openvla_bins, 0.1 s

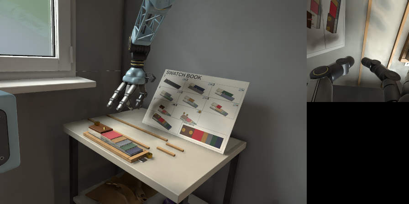R -87 15 995, -8 97 25, -63 14 -77, 15, tips 0 -20 176, 30 125 157, 0 18 178, -30 125 157. Camera 1158, 9 -97 -24

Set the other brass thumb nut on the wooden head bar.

133 133 110 127 136 129 26 128 128 128 128 128 128 128 128 128 128 128 128
